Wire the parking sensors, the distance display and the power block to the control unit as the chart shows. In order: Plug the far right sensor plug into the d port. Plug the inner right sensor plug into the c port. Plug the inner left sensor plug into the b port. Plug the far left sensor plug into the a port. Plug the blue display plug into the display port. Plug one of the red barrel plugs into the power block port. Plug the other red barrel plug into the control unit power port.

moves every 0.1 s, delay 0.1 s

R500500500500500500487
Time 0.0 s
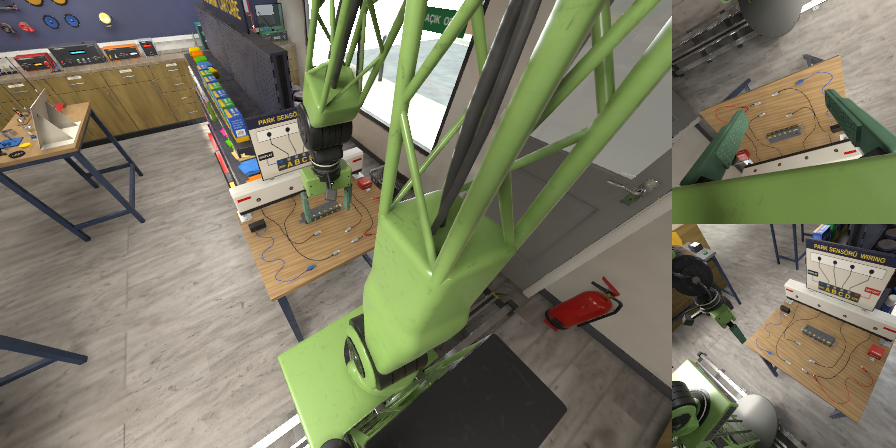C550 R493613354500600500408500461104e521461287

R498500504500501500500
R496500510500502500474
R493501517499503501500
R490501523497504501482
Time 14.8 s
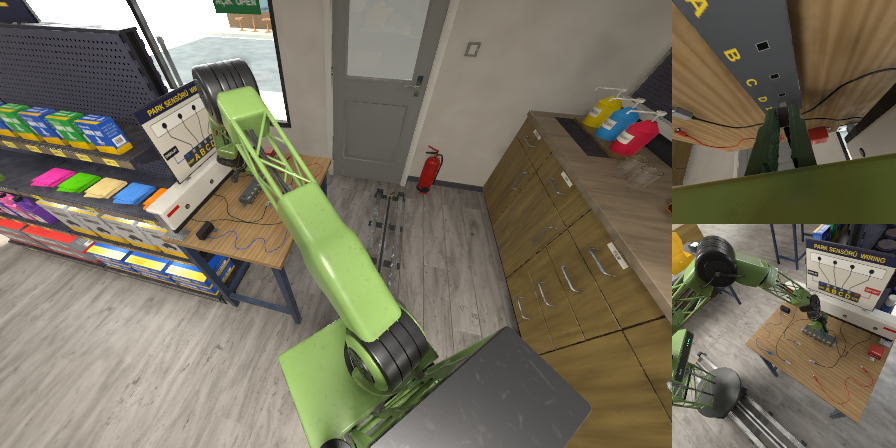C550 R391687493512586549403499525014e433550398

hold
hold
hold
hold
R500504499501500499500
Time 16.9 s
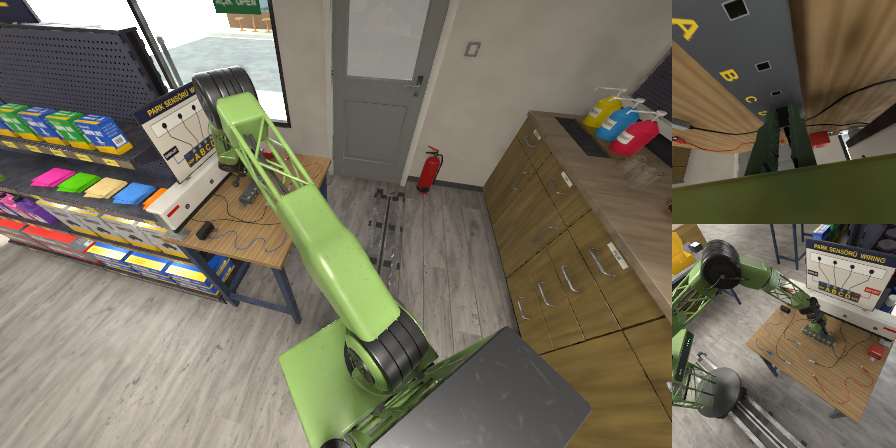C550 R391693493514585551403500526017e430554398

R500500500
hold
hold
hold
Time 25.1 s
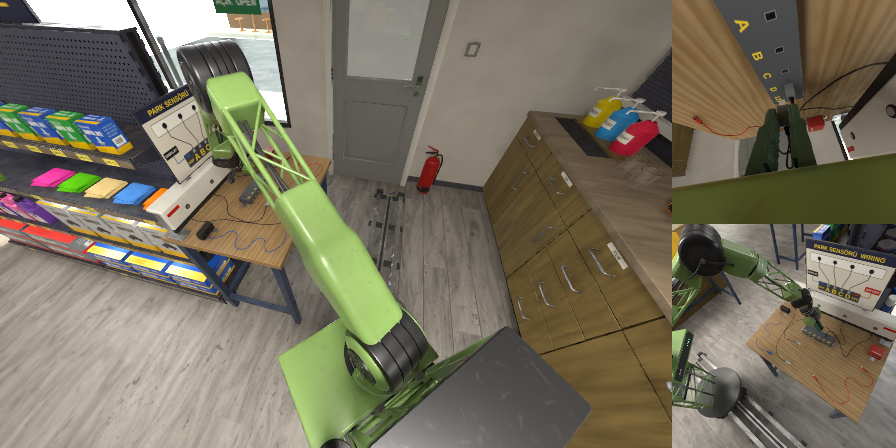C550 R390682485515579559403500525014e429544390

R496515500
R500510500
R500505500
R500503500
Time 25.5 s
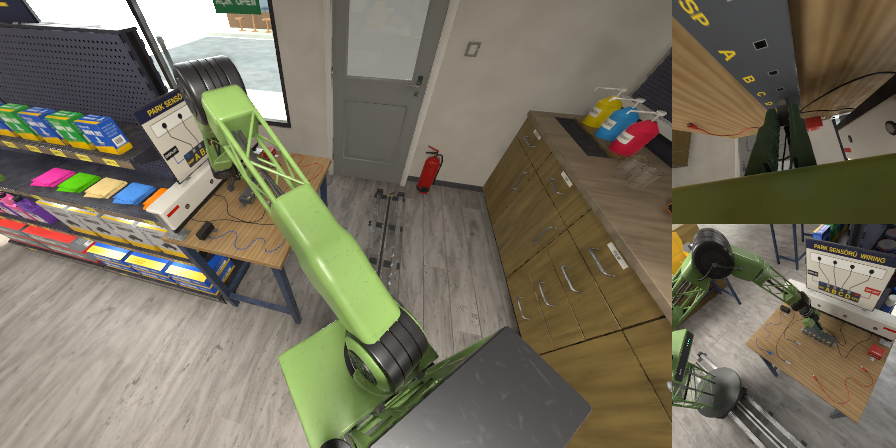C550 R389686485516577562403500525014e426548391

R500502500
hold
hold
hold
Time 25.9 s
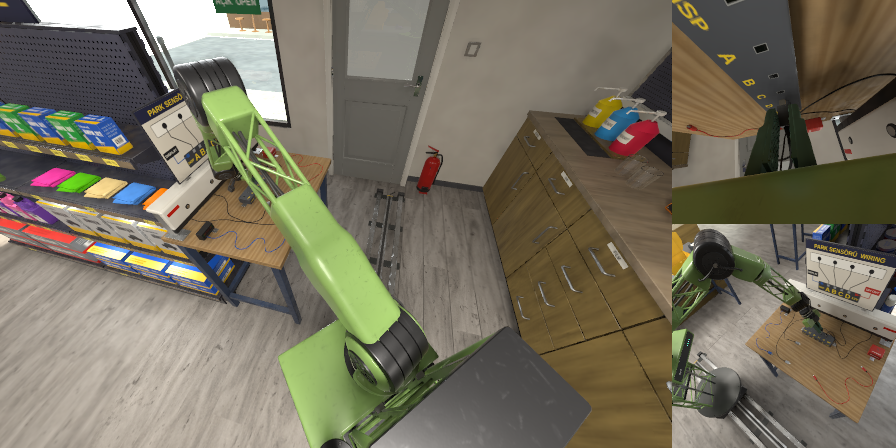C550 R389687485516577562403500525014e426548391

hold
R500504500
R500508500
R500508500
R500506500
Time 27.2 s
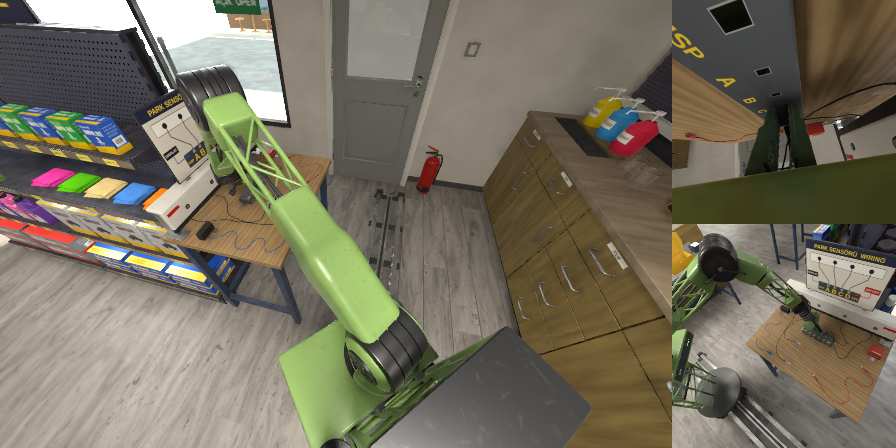C550 R389692485516577562403500525014e425552393

R500499499
hold
hold
R500499499500500500513
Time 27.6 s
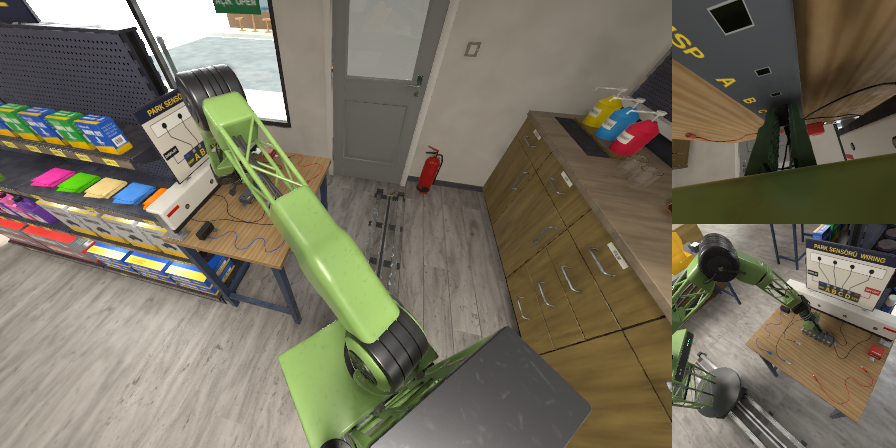C550 R389692485516576563403500525014e425552392

hold
hold
R500500500
hold
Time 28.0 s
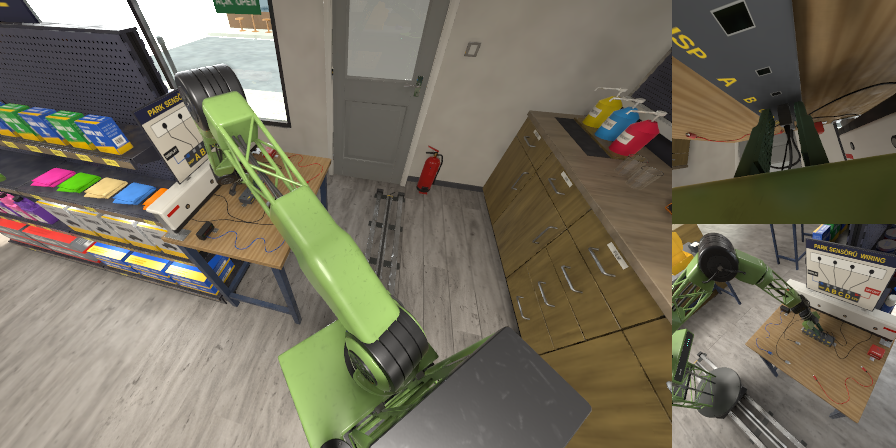C550 R389692485516576563403500525027e425552392

hold
hold
R499493494
R497485488
R495475481
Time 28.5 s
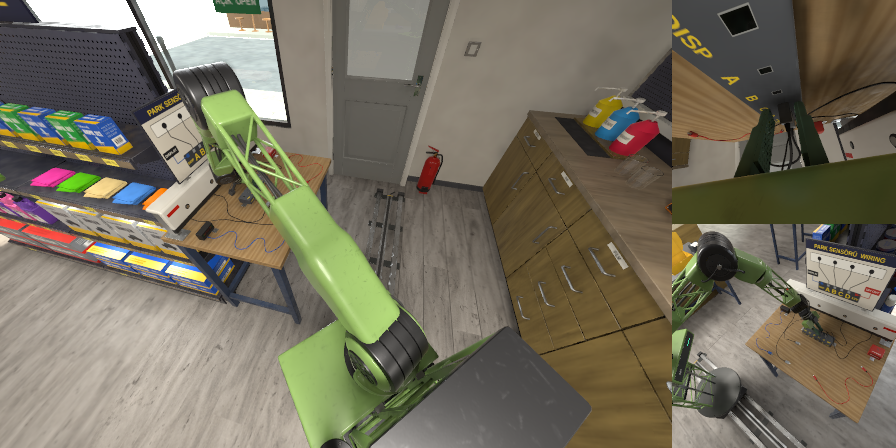C550 R388687482516576563403500525027e425548390

R495470478
R497471478498495497500
R498476482496490494500
R499483488496487492500
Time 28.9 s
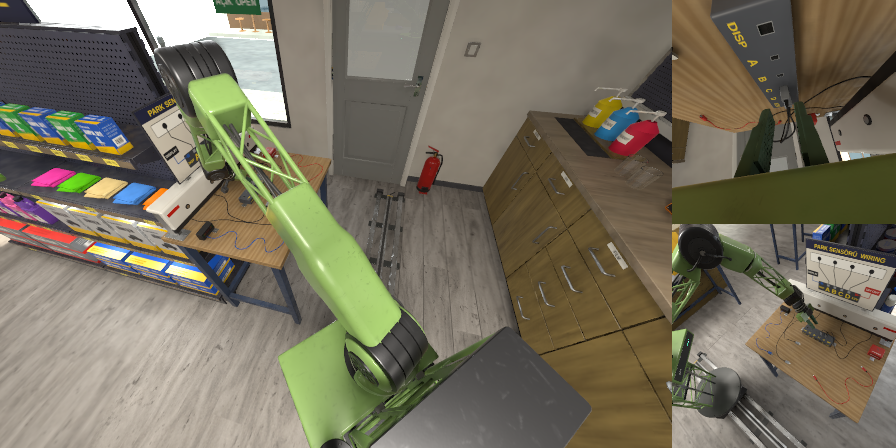C550 R386676473515577562402505517027e426537382

R499488492496485491500
R500491493496485490500
R501492493496485490500
R501491493496484490500
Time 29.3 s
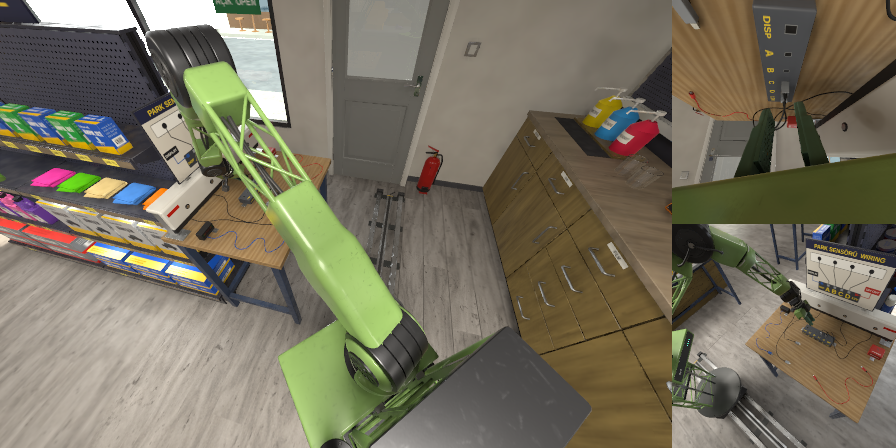C550 R386672470512579560402520493027e429532379

R501490493497484490500
R502491493497485491500
R503492493497485491500
R504491493498484490500
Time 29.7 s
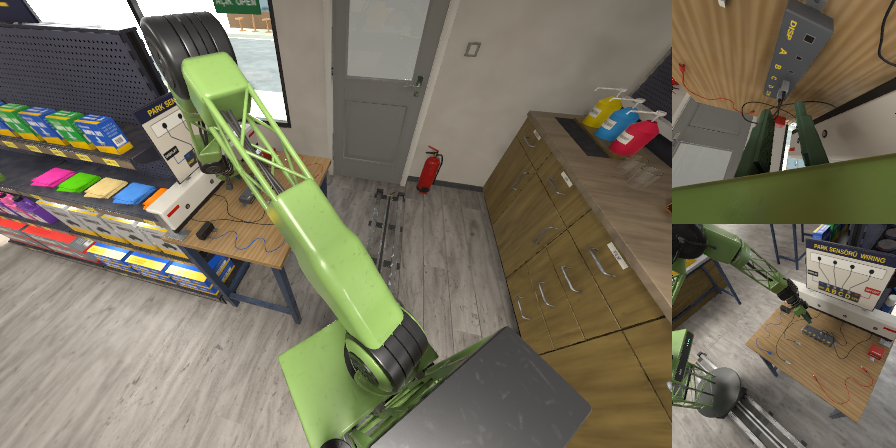C550 R387667467509580559411533469027e431527376

R503492492498484490500
R505493492498485490500
R507493493499485490500
R507494493499485490500
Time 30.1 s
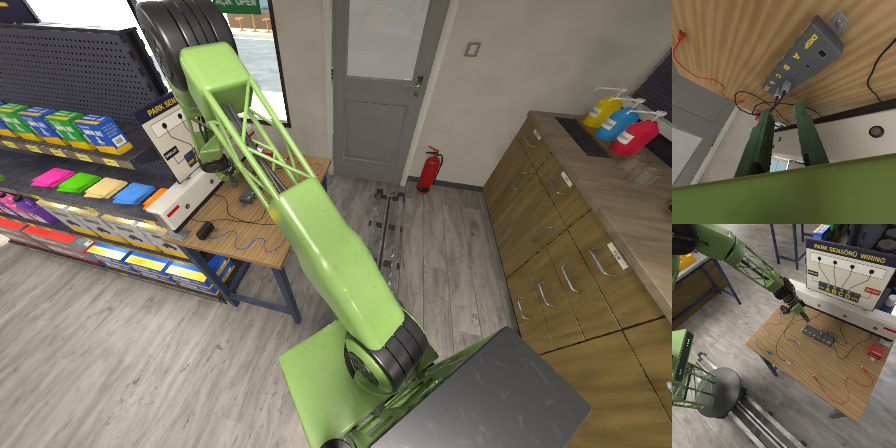C550 R390664463507580559430546446027e434522374

R508497493499485489500
R509499494500485489500
R509499494500485490500
R509500494500485490500
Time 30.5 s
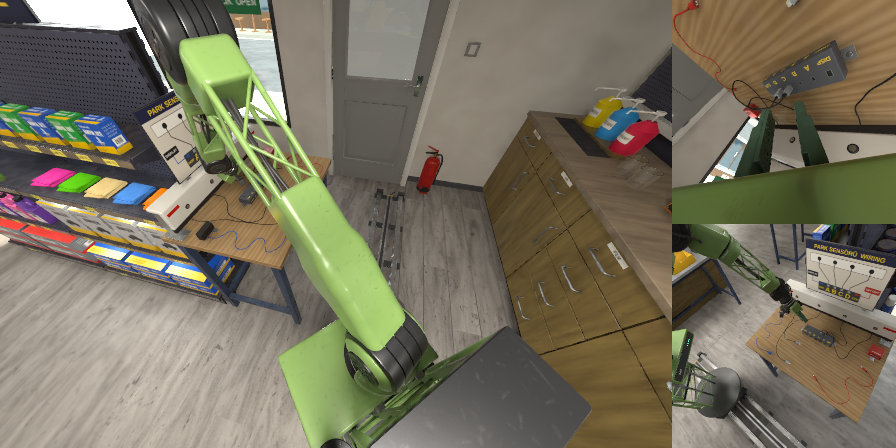C550 R393663460506580560449554433027e436519372

R510502495500485489500
R510504496500485488500
R509505496500485489500
R509506496501486489500
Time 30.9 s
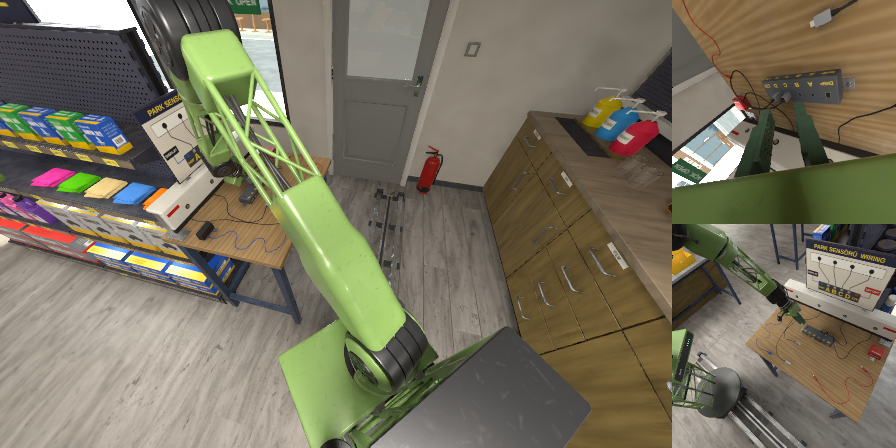C550 R398665458505578562480562424027e437518372

R509506496501486488500
R508507496501486488500
R508506498501486488500
R508507498501486488500
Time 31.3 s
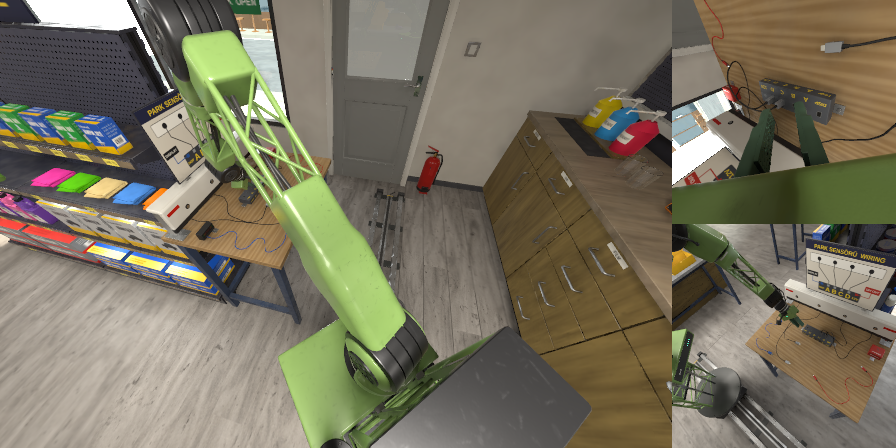C550 R402668457506576564509564424027e437519373

R508508498502486488500
R507508498502487487500
R507508498502487487500
R507508498502487487500
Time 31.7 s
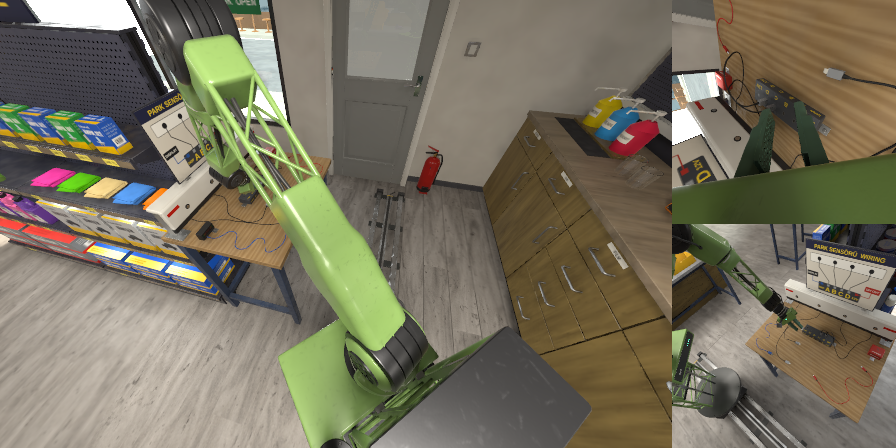C550 R405671456506574567533562429027e436521374

R507509499502487487500
R506509499502488486500
R506509499502488486500
R505508499502488486500
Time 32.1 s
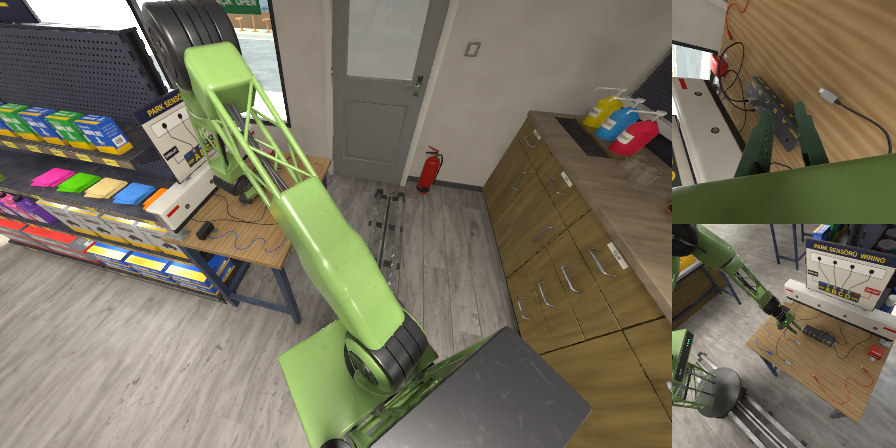C550 R408675455508570571562553442027e434524376

R505509500503488486500
R505509499503489486500
R505509499502489486500
R504509500503489485500
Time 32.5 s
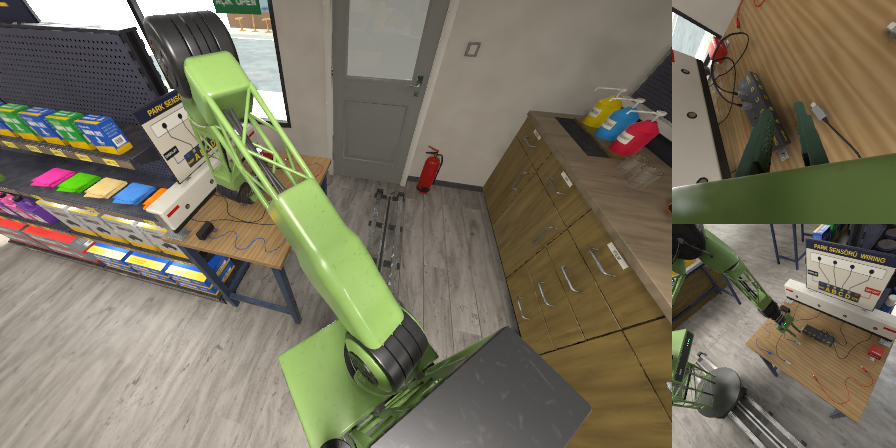C550 R410678455510566575579541454027e431529378

R504509500503490485500
R504510500503490485500
R505508500503490485500
R504509500503491484500
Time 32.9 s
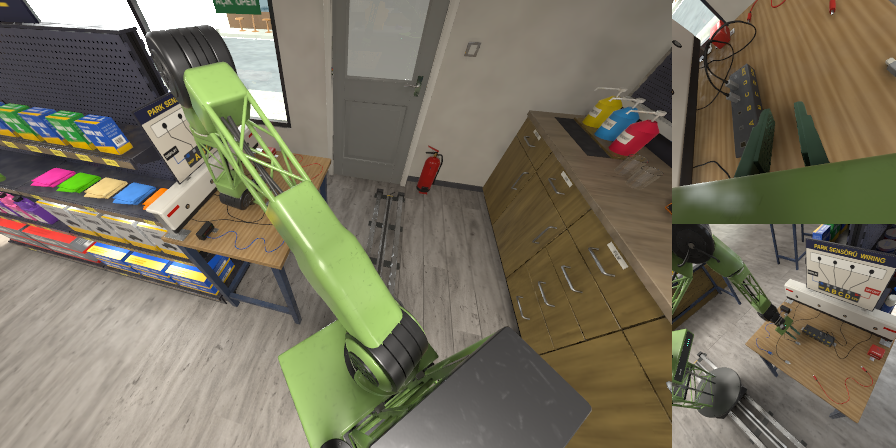C550 R412683455512559580594519471027e427534380

R503510500503491484500
R502510500502492487500
R502510500502495490500
R502512500501497493500
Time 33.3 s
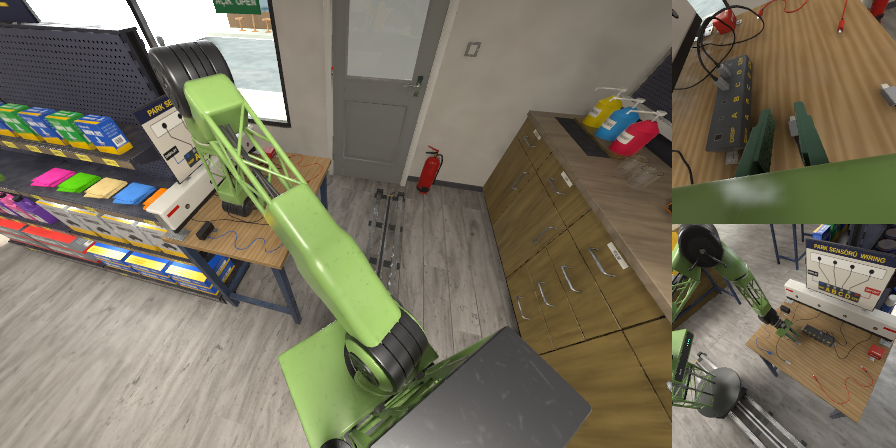C550 R413687455514554583598503481027e423541382

R501513500
R501509500
R500506500
hold
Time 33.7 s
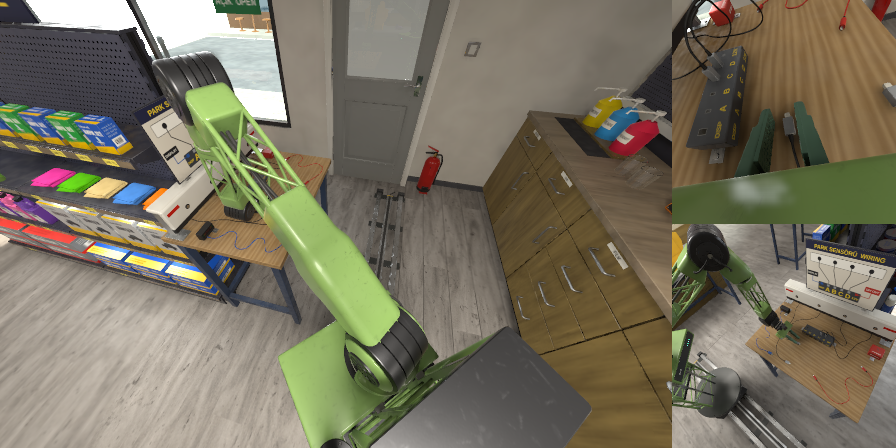C550 R413691455515554583598500482027e422545384

hold
hold
hold
R500508500501500499500
R499515500
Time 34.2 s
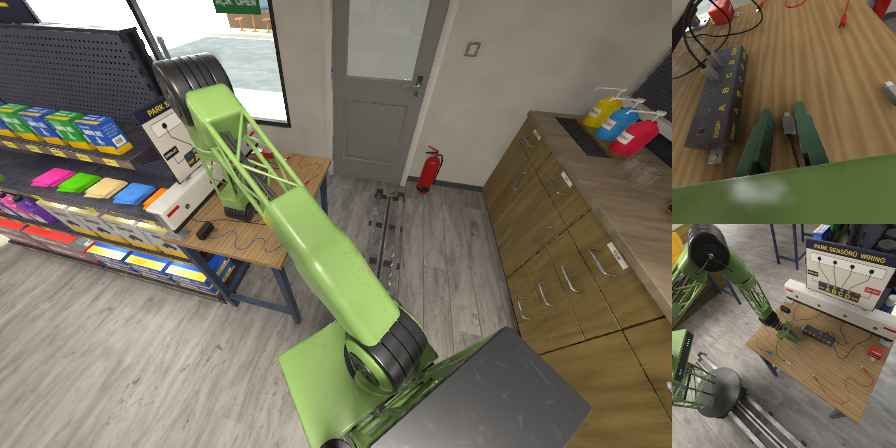C549 R413694455515553584598500482027e421546385

R499517500
R500513499
R500508500
R500504500
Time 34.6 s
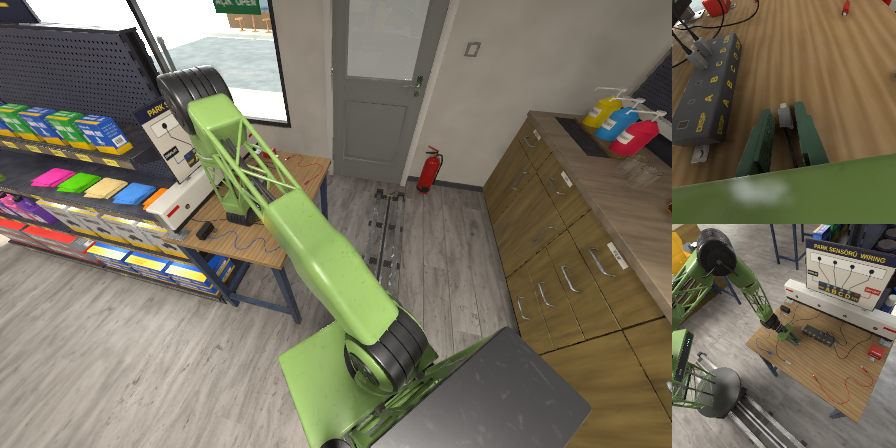C550 R413698455515553584598500482027e419551386

hold
hold
R500500500500500500473
hold
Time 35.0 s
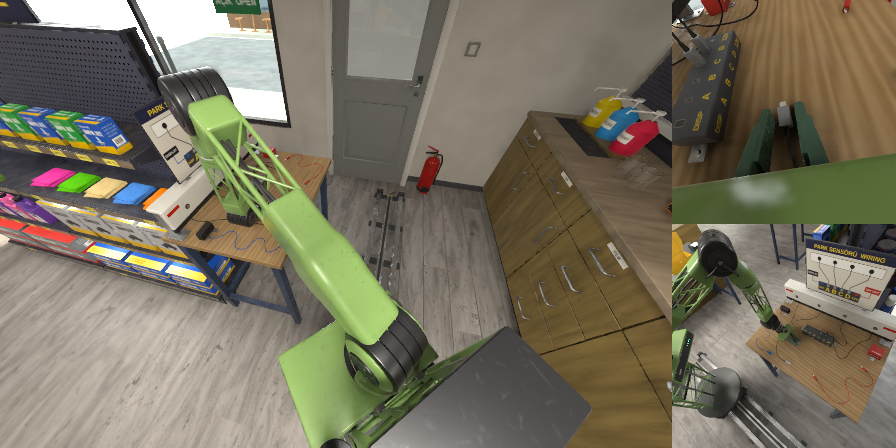C550 R413699455515553584598500482022e418552386

hold
hold
hold
hold
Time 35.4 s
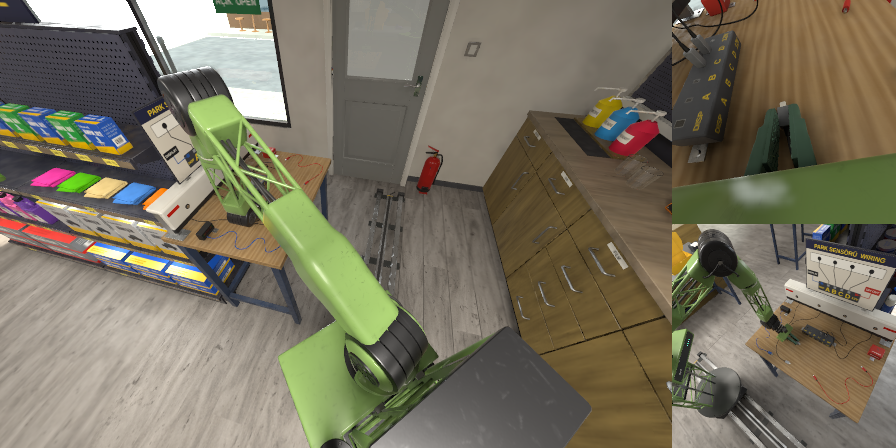C550 R413699455515553584598500482014e418552386

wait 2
R499491501500500501500
R498483501499502504500
R498479500498504508500
R497480501498506511500
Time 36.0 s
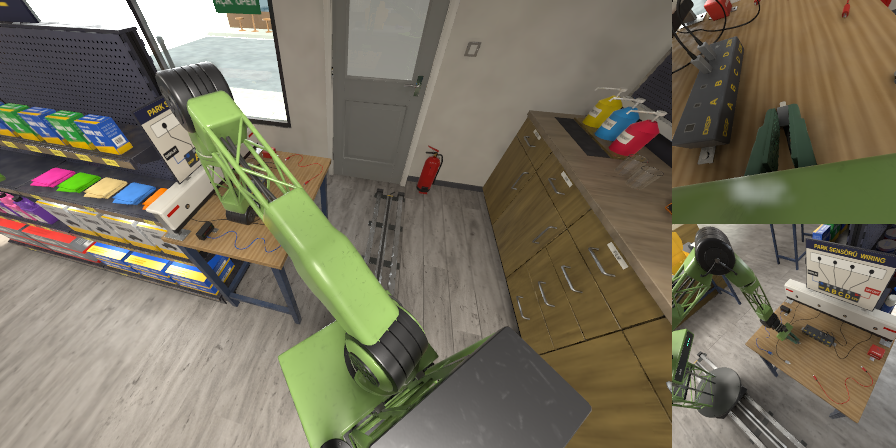C550 R412694455515554583598504480014e421545384

R495480502497508514500
R494479502497509515500
R494478502497510516500
R493479502497510516500
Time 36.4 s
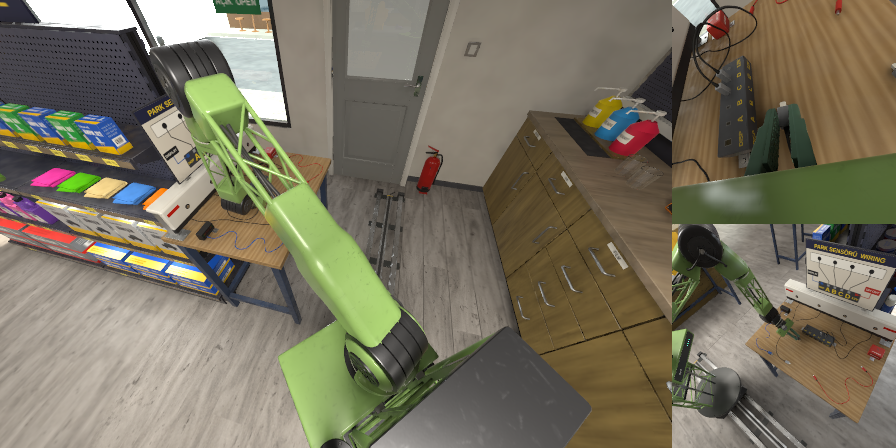C550 R410683456512561578590526465014e427535380

R492478503497510515500
R491479504497510515500
R490479504496511515500
R489480504496511514500
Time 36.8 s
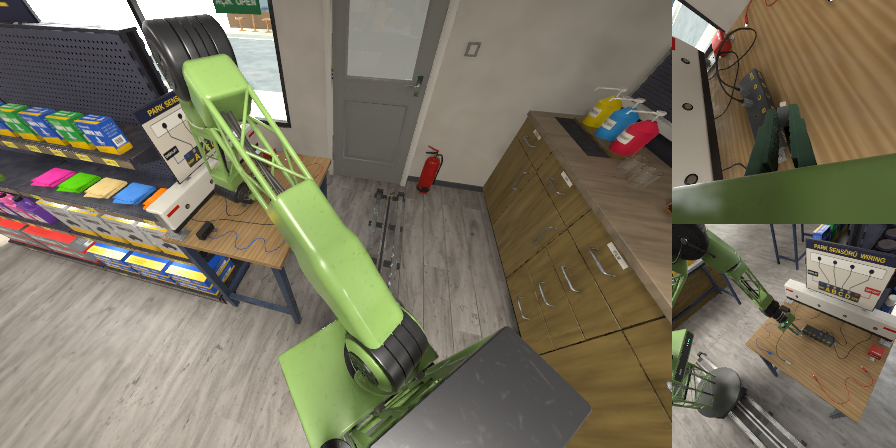C550 R406675457510566574577542452014e432526376

R489480504497511514500
R488480504497512514500
R488480504497512514500
R487481505498512513500
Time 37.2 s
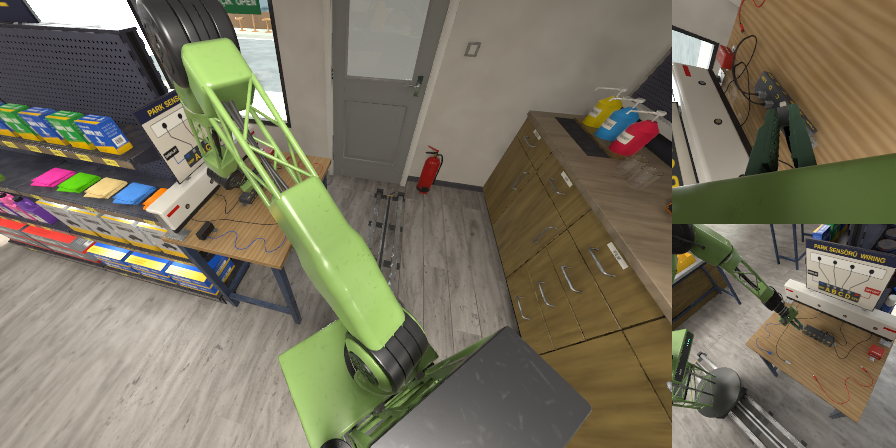C550 R401665460508572569553555436014e436520373

R487482506498512513500
R486481506497513513500
R486481506497513513500
R485483506497513513500
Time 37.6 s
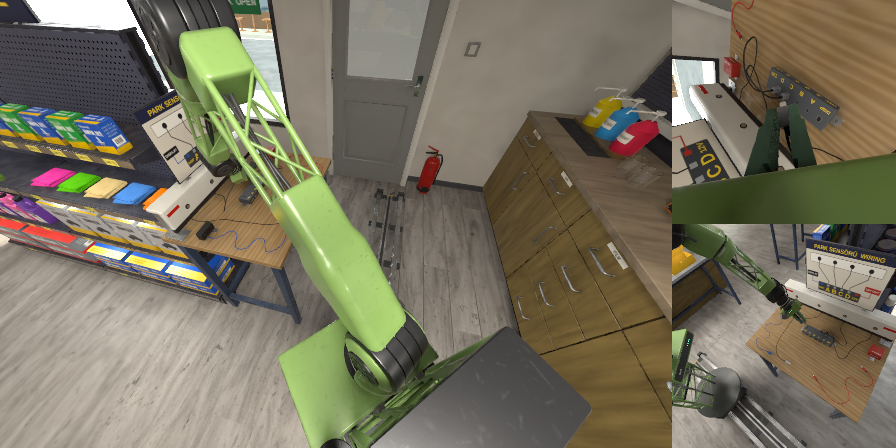C550 R394657462506576564527561426014e438516370

R484483506498513512500
R484483507498514512500
R483484507498514512500
R483485508498514511500
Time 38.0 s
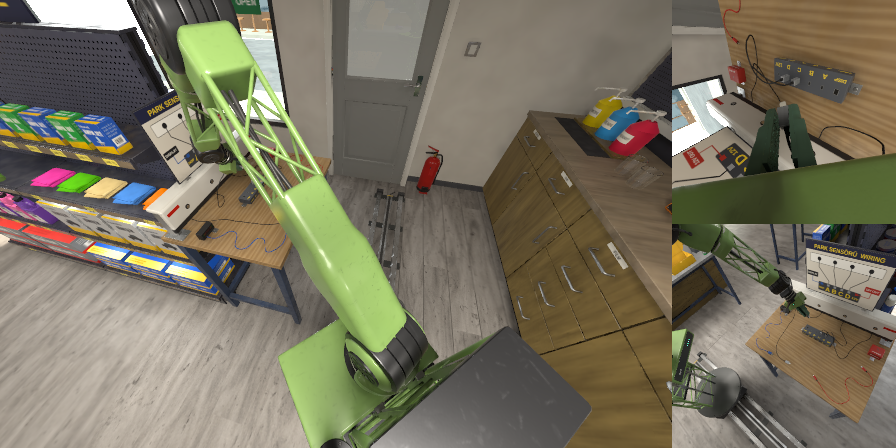C550 R387649465505579561499561421014e438515369

R482486509498514511500
R481488510498515511500
R480490510498515511500
R479492510499515511500
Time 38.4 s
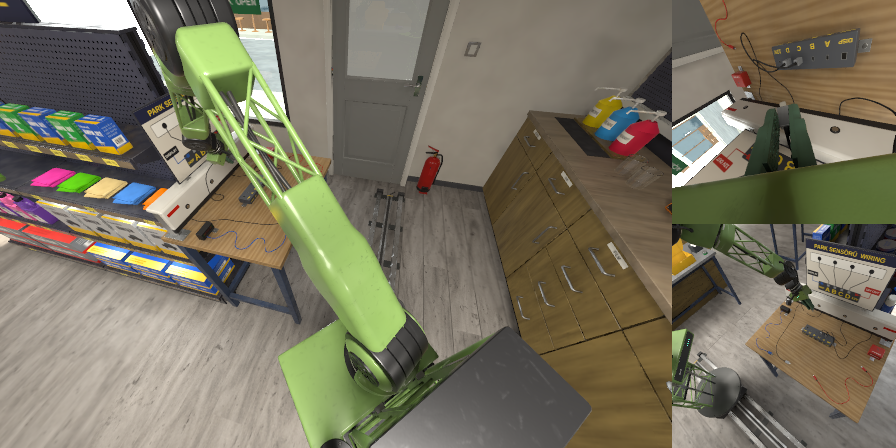C550 R379644469505582557471556422014e437517369

R479495511499515511500
R480499512499515510500
R481505513499515510500
R484511512499515510500
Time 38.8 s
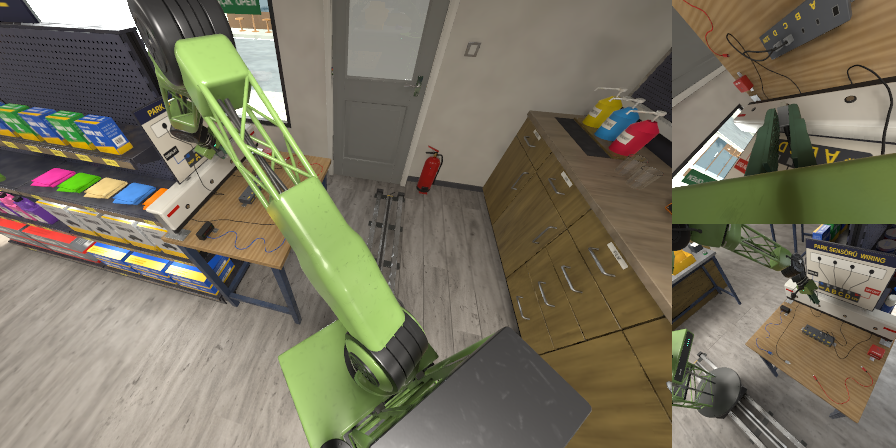C550 R370643474505584554445547431014e432523373

R490518510499515510500
R495521508500516509500
R501523506500516509500
R504524504500516509500
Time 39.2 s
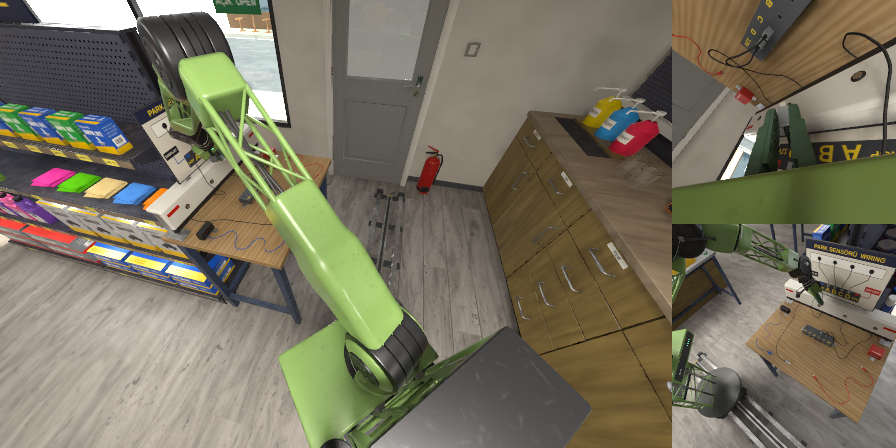C550 R367651478506585552426539445014e429530377

R509523503500516509500
R510523502500516509500
R512522500500516508500
R513522499501517508500
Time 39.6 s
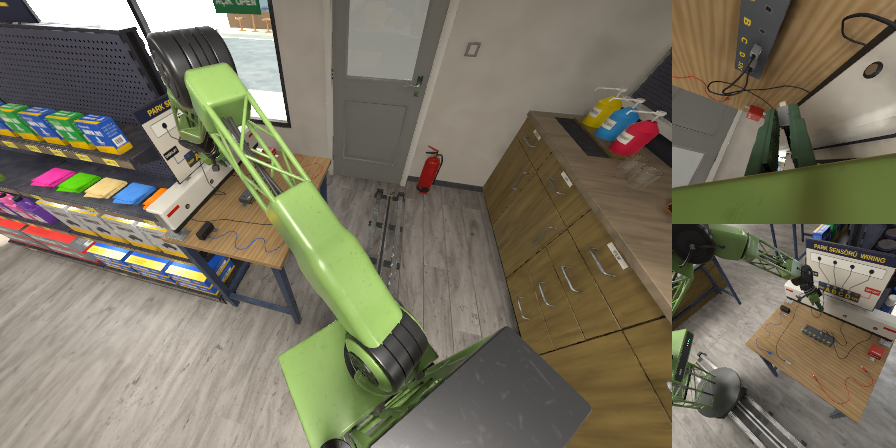C550 R372663479507586551409526469014e428535381

R513521499501517508500
R514520498501516508500
R515520497501516508500
R515519498502517508500
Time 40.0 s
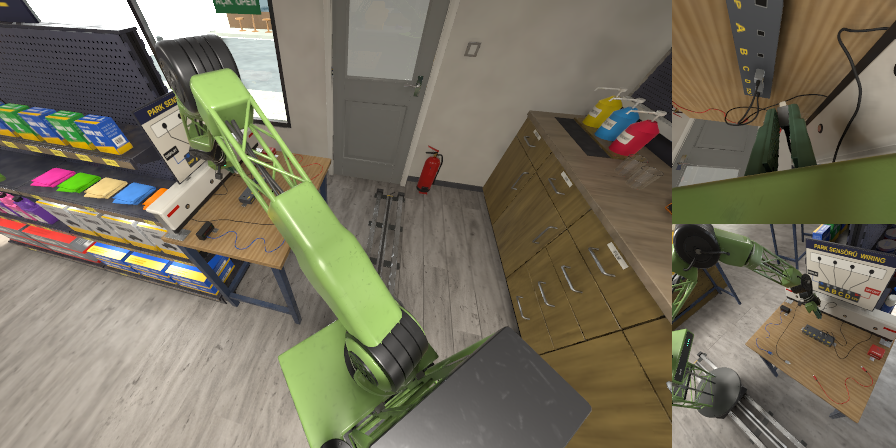C550 R377671478509586550402516491014e428538384

R516520498502517507500
R516520497502516507500
R513520497502514506500
R510518498502511505500
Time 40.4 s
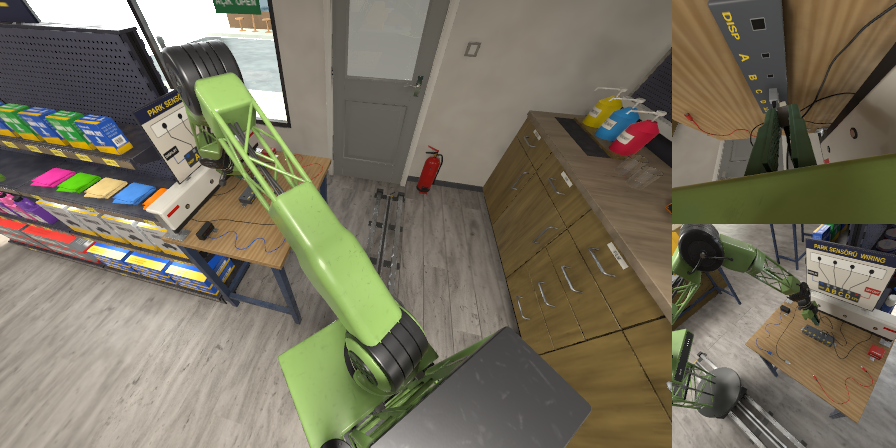C550 R384681477512586550402503519014e428541387

R506516499501507503500
R504514499
R501510499
R500506500500500500500
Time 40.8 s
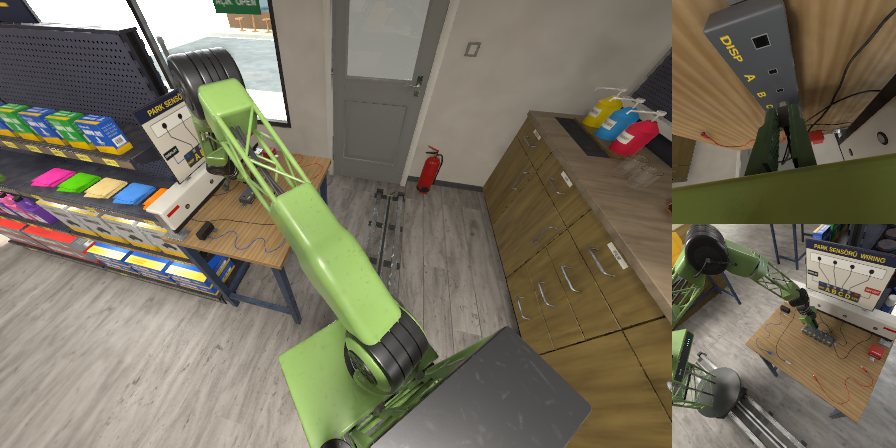C550 R386687477513585550403500525014e427544389

hold
hold
R500500500
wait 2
R500504500
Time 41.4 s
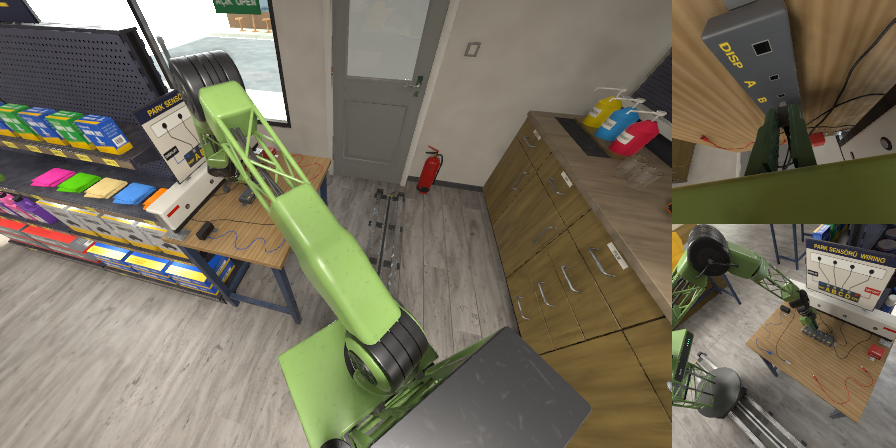C550 R386687477513585550403500525014e427545389

R500507500500501501500
R500507500
R501506500
R500507500
